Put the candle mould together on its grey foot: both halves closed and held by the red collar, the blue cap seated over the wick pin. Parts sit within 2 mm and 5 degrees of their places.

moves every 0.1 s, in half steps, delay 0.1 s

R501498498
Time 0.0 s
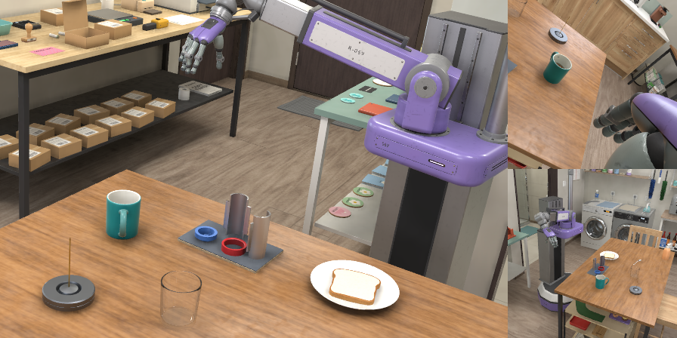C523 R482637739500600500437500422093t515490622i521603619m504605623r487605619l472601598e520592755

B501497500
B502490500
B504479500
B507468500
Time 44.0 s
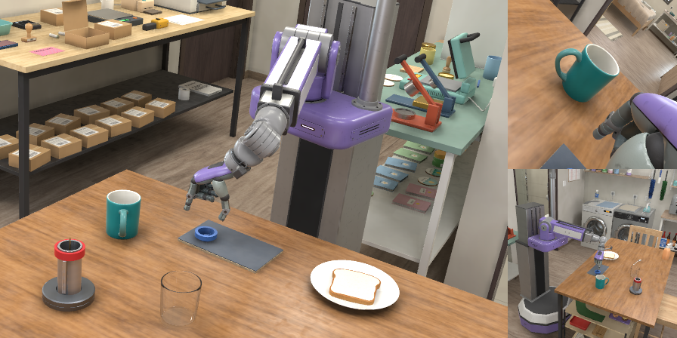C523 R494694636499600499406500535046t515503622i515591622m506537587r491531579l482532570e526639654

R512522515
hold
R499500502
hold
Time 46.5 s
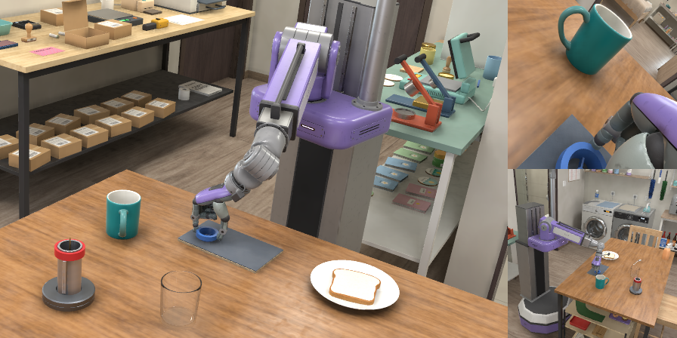C523 R495709640500600500407500537027t515511623i515573623m507533578r492529571l484530561e527651656

R499478502m500499496r500500496
R496456499i502482497m500500496r500500496l500501499
R490436492
R478426479m500501498r500500496l501501499
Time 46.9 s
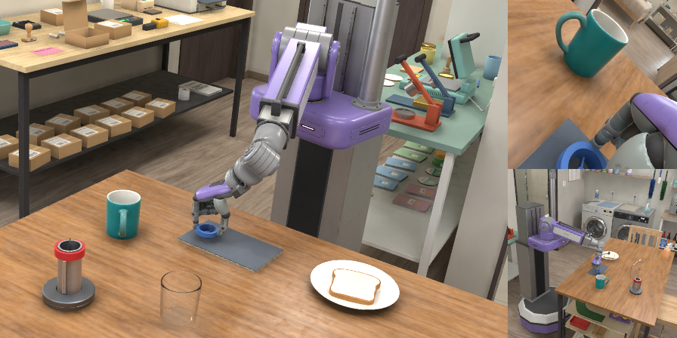C523 R495705639500600500407500536026t515512623i515574623m507532573r492529567l483530558e527648656

R463434467
R447448451
R432460435500498500500
R420468420500484500500
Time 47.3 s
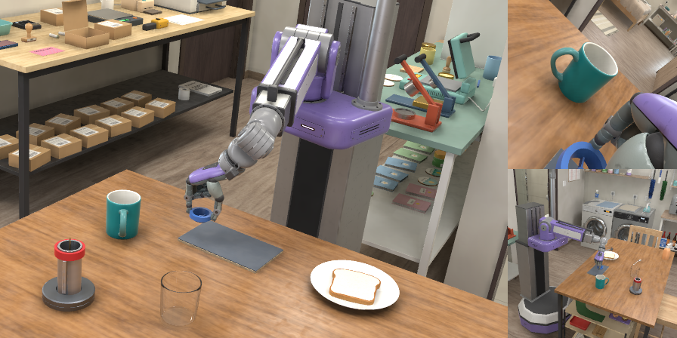C523 R489693634500600500407500537026t515512623i515574623m507533571r492529565l483531556e522639651

R410470412500464500500
R407470411497446501500
R407470409497438501500
R407468409497434501500
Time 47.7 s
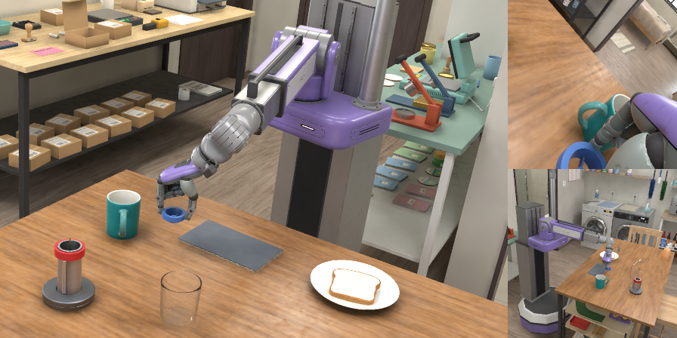C523 R473687617501600501402501518026t515512623i515574623m507533571r492529565l483531556e509634639

R410468408497434501500
R410464408497432501500
R414462408497434501500
R416460408497434501500
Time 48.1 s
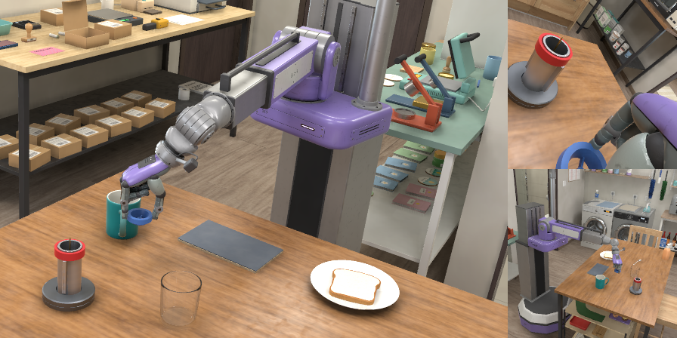C523 R456682600501600502403501476026t515512623i515574623m507533571r492529565l483531556e492629632

R419456405496434501500
R424454405496436501500
R428456404496442501500
R437466414496454501500
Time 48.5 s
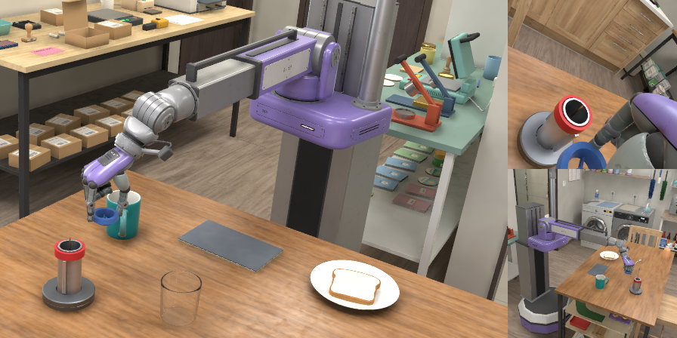C523 R441674582501600502421502438026t515512623i515574623m507533571r492529565l483531556e473623623

R450486431497474501500
R466508452497488501500
R482524472
R493524491
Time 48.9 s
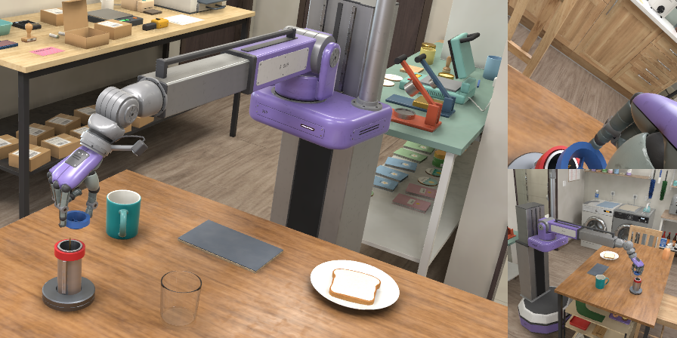C523 R430671567500600502436501423026t515512623i515574623m507533571r492529565l483531556e459620612

R500514500
hold
hold
hold
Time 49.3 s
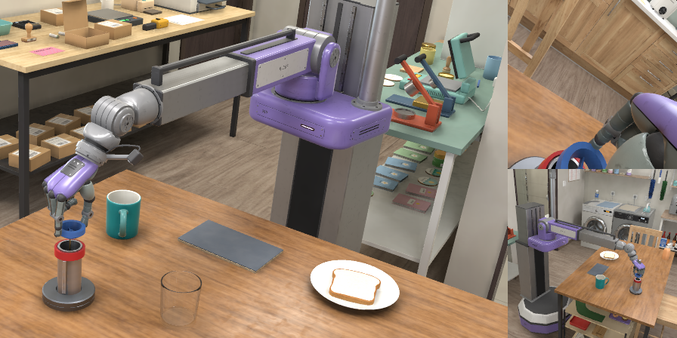C523 R430675566500600501436500423026t515512623i515574623m507533571r492529565l483531556e458624611

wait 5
R499498502
R497502501499500497500
R496506499
R496510499
R497510501501500498500
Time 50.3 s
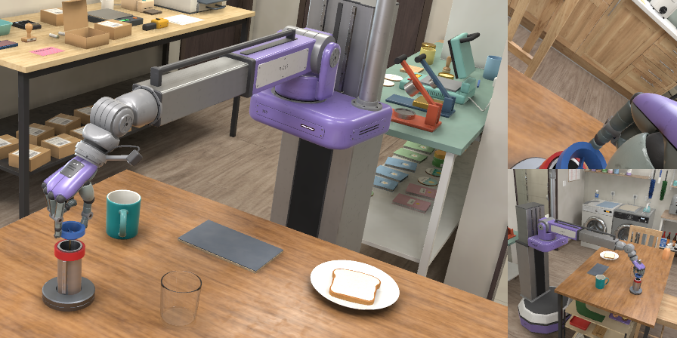C523 R429675565501600500436501423026t515512623i515574623m507533571r492529565l483531556e457624610

R499510504
R501510504
R501512503
R501512503
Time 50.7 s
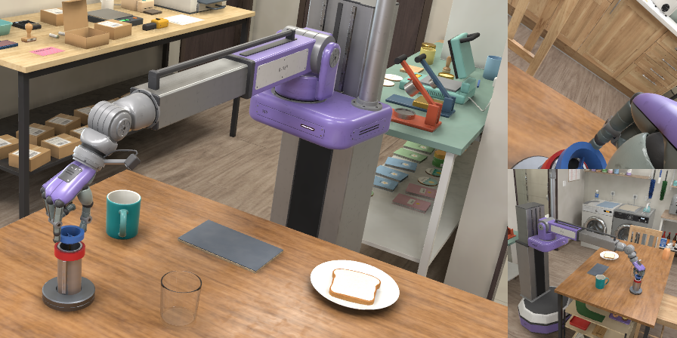C523 R429678565502600501436502423026t515512623i515574623m507533571r492529565l483531556e457626610

R499510502
R499510502
R499510502
R499510502
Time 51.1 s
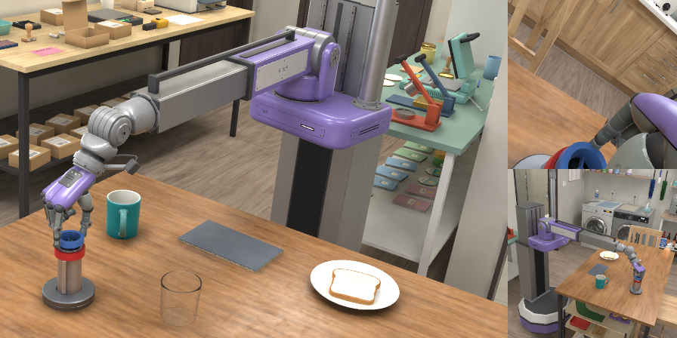C523 R429680565502600501436502423026t515512623i515574623m507533571r492529565l483531556e457628610

R499508502
hold
hold
Rt499512498i502483497m500500499
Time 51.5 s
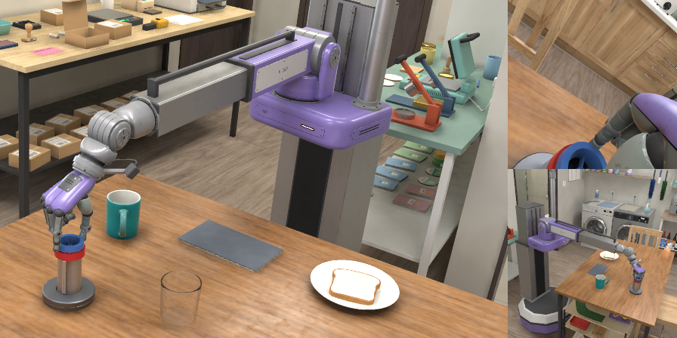C523 R429682565502600501436502423026t514512623i515574623m507533570r492529565l483531556e457630610

Rt500506499i501493499r500500499
Rt500499500i500501500m500500501r500500501l500500501
Rm500500501r499500500l499500500
R501496503t500499500r500500499l500500499
R501494503t500499500i500499500r500500499l501500500
R501482503t500498500i500501500l501500500
R499468504t500495499i500506500m500500503r500500502l500500502
